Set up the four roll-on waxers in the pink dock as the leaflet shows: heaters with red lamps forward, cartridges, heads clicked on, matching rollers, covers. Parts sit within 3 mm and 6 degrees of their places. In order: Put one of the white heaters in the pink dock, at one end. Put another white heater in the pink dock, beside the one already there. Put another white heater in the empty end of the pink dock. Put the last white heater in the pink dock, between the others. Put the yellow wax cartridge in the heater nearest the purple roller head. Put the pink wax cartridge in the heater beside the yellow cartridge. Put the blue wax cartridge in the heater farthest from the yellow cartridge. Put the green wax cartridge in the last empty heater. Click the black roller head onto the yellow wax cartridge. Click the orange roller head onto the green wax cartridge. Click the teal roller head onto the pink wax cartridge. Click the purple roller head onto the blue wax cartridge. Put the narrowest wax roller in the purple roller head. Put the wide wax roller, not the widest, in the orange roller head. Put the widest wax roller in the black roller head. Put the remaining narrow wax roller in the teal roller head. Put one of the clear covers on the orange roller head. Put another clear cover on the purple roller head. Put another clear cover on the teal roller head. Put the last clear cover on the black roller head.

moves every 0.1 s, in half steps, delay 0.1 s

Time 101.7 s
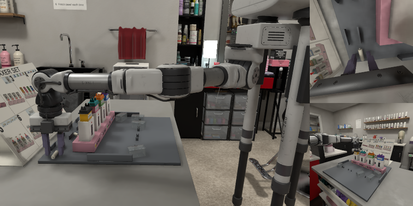C515 R423592422501600500600499509030e513527413

hold
hold
hold
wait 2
R500486500
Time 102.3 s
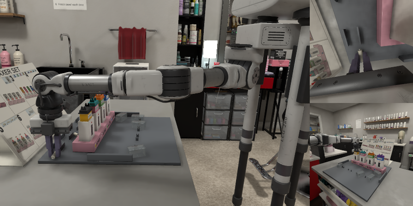C515 R423593422500600500600500509011e513528413

R502466501
R502434501
R505408504500502500500
R516388514
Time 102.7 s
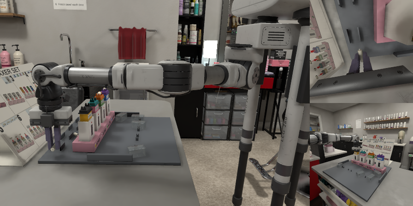C515 R423584422500600500600500509011e513524413

R528382526501504498500
R539386536501506498500
R547396542501508498500
R551422546501508498500
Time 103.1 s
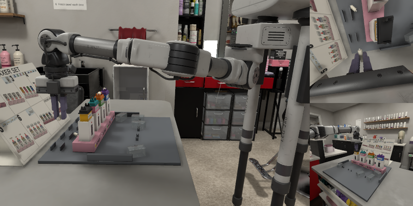C515 R429560427500600500600500506011e516512411

R553450547501506498500
R551480546501506498500
R545500541500506500500
R534510531500506500500
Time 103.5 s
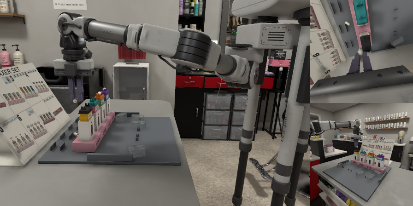C515 R439551437501600500600499501011e523505408

R522510519
R511506510
hold
hold
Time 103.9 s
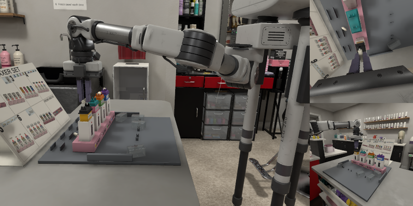C515 R443552441500600500600500499011e525505405

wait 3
R501510498
R501518498
R501520498
R500516500
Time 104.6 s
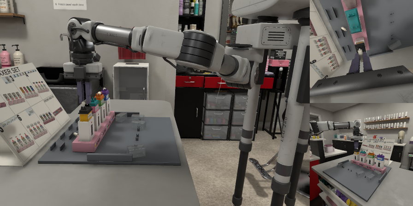C515 R443554441500600500600500499011e525506405

R500514500
R500510500500500500515
R500504500500500500511
hold
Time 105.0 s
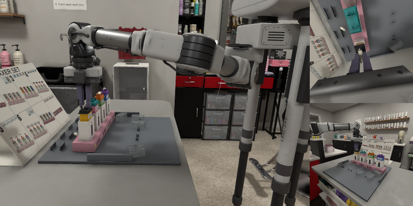C515 R443557440501600500600499499011e525508404

hold
hold
hold
hold
R496468503498490499500
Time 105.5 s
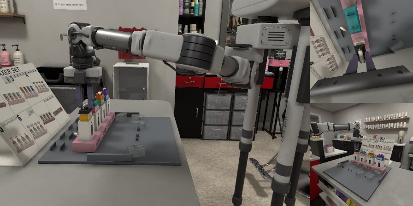C515 R443557441500600500600500499022e525508404

R493442510498474499514
R487450518496452498500
R483482523496432498500
R478500527496418498500
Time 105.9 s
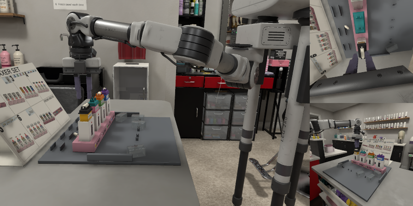C515 R442549442501600498599499517022e524503408

R478502529495412497500
R479500532495410497500
R479502532495410497500
R479514530495410496500
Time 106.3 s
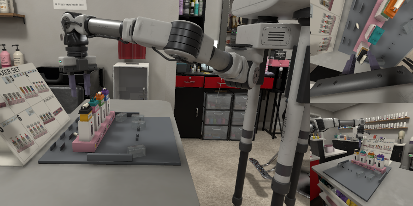C515 R437549448505600497572499570036e517500415

R479528532498410495500
R478556534498410495500
R478580534498410495500
R479596535500410496500
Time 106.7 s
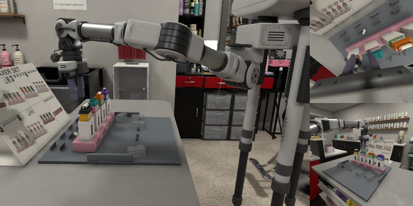C515 R433555455510600499516500599036e511502422

R479602532502412496500
R480600528502424496500
R485590524502438496500
R491568515501462498500
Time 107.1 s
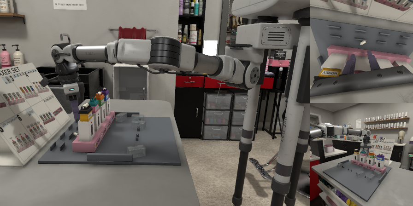C515 R428575461512599505457500590036e506511425

R495542506500482500500
R499520502
hold
R500500500500500500500
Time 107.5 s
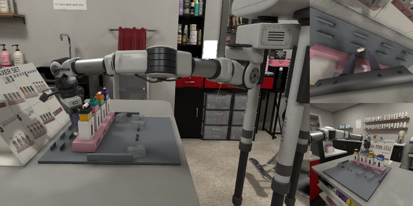C515 R427586463512599508441501581036e504516426

hold
R500500500
R500502500
R500514500
R500528500
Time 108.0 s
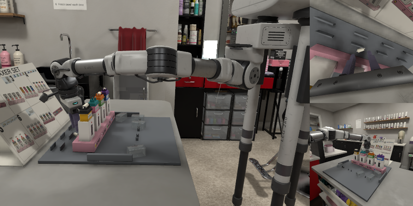C515 R427586463512599508441501581036e504516426

R500532500
R500528500500500500481
R500516500
R500508500
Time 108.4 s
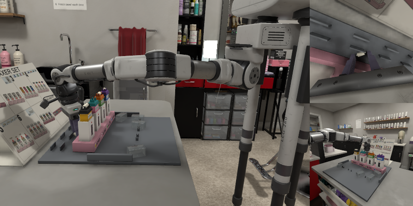C515 R427592463512599508441501581036e504519426

hold
hold
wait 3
R500484500
R500464500
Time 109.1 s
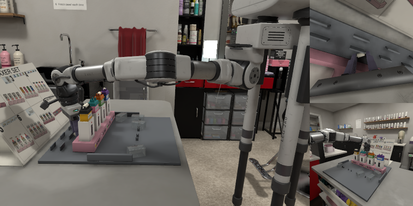C515 R427592463512599508441501581028e504520426

R500432500
R500406500
R503386499
R509378495
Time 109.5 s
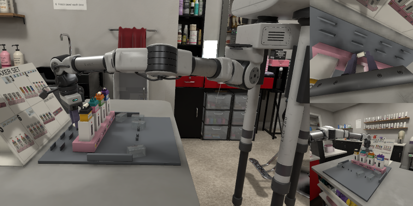C515 R427580463512599508441501581028e505514426

R525382485
R543392474
R562418462
R574448455
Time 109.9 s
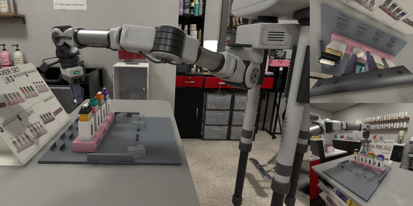C515 R432556460511599508441500581028e510501424

R581488449
R582518448
R583550450e571514427
R583572450
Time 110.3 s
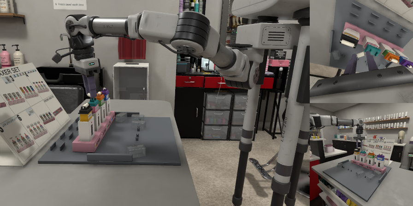C515 R447551451511599508441500581028e524495411

R581588449
R578592450
R570594458
R555592466
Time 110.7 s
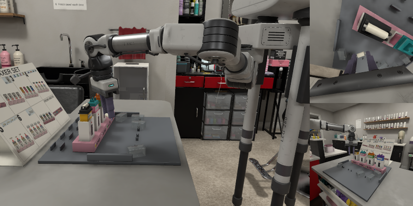C515 R464567441512599508441500581028e539501398

R533588480
R515580492
R505560498
R503540499
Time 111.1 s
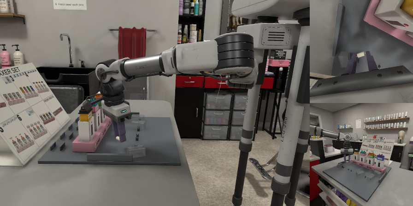C515 R473585437512599508441500581028e545508392

R500524500
R498518499499500502514
R500510500500500500511
R500502500500500500500
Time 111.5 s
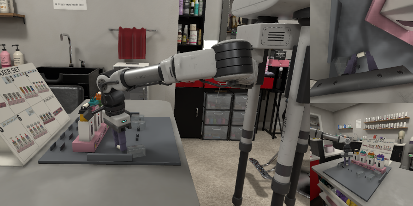C515 R473592437512599508441500581028e544511392

hold
hold
hold
hold
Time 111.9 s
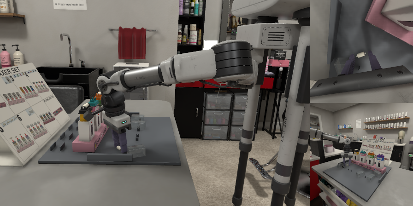C515 R473592437512599508441500581039e544511392

R500468500
R500438500500502500500
R501422498499512502500
R501428498499524502491
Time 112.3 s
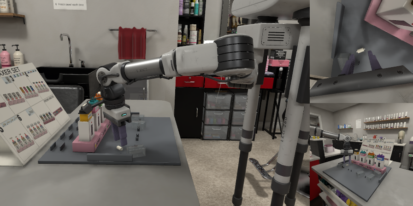C515 R473584437511599508442500581039e545508392

R499454497498546504500
R498482499497566505500
R498500499498582508500
R497502496498586508500
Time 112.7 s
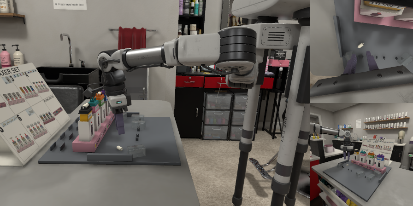C515 R473576436510599503475500597030e546504393

R497508496500588509500
R496518498502588510500
R497532501503586508500
R497542501504578506500
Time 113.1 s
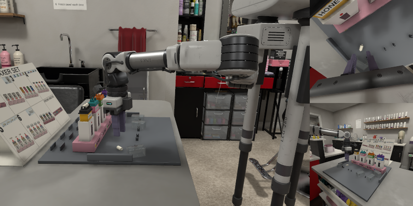C515 R472579436504600499537500593030e547508391

R498538499503558504500
R500526500503538504500
R500514500501518503500
hold
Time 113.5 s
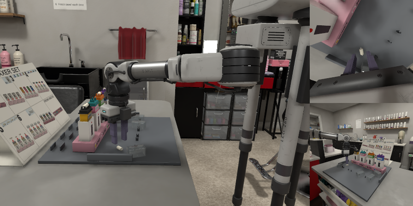C515 R472585436501600500568500573030e548514390

R500500500
R500500500500500500500
hold
R500502500
R499514502
R501526503500502500500
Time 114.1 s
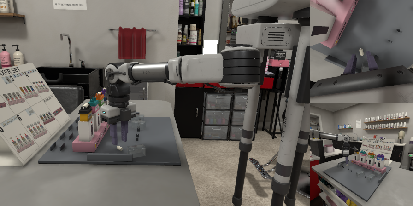C515 R472586436500600500569500572030e549515389

R502532501
R502528501500502500470
R500518500500500500500
hold
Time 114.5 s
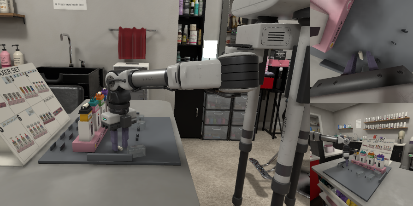C515 R472592436501600500570500571030e548517389

hold
R500500500
hold
hold
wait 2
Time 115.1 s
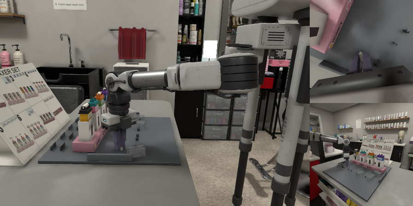C515 R472592436500600500570500572011e548518389

R497486501500502500500
R496466505500504500500
R483434517500514500500
R471410529500524500500
R458392542500536500500
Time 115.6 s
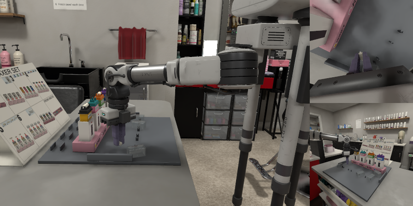C515 R470586437500600500573500569011e547515390

R450386552500542500500
R445386556500546500500
R445396556500546500500
R445422556500546500500
